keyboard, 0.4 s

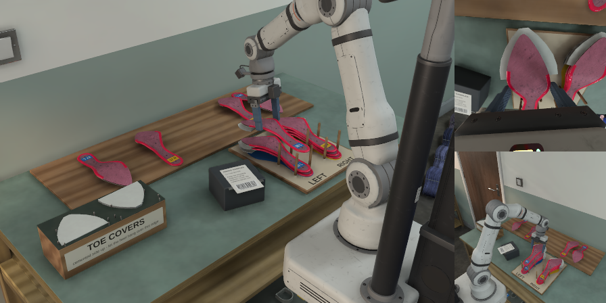R 126 712 1361, 14 98 -17, 62 4 78, 81. Base. Camera 833, 0 51 86, 100 -1 0

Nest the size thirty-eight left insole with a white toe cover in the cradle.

> f42 x1
